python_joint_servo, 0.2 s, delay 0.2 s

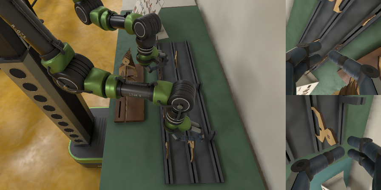R joints 15 14 79 -13 -100 -16, 586 -383 152, 50 -15 -85, 87 10 49, 5, tips 0 9 136, 12 31 147, -12 31 146. L joints -42 16 89 9 -107 82, 481 -64 224, 40 32 -86, -69 -52 -51, 11, tips 0 0 141, 12 -27 147, -12 -27 147. Torso joints 817. Base. Camera 451 -653 810, -6 59 -80, 100 0 -7
right.servo_j([0.261, 0.237, 1.386, -0.224, -1.741, -0.284])
right.gripper.move(0.005)
right.move_thumb(0.000, 0.009, 0.136)
right.move_index(0.012, 0.031, 0.147)
right.move_middle(-0.012, 0.031, 0.146)
left.servo_j([-0.728, 0.274, 1.553, 0.161, -1.863, 1.425])
left.gripper.move(0.011)
left.move_thumb(0.000, 0.000, 0.141)
left.move_index(0.012, -0.027, 0.147)
left.move_middle(-0.012, -0.027, 0.147)
torso.move(0.817)
base.move(0.000, 0.000, 0.000)

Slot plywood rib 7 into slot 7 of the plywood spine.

right.servo_j([0.260, 0.236, 1.388, -0.223, -1.742, -0.284])
left.servo_j([-0.644, 0.441, 1.217, 0.117, -1.777, 0.793])
left.move_index(0.012, -0.028, 0.147)
left.move_middle(-0.012, -0.028, 0.147)
